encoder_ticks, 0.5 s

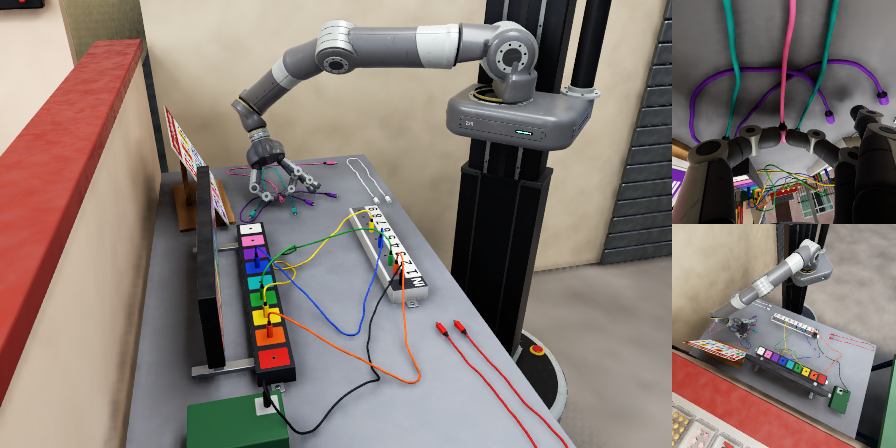R joints 62 85 -40 55 24 106 89, 231 -550 828, 20 50 -84, -71 66 23, 4, tips 0 -16 159, 30 96 176, 0 12 160, -30 107 171. Torso joints 879. Base. Camera 1370 366 1535, -74 -47 -48, -53 85 -1
2753,3017,1588,2678,2317,3249,3060,4,0,-16,159,30,96,176,0,12,160,-30,107,171,879,0,0,2048

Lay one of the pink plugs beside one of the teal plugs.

2757,3032,1590,2666,2329,3236,3066,0,0,4,145,30,96,176,0,-17,138,-30,107,171,879,0,0,2048
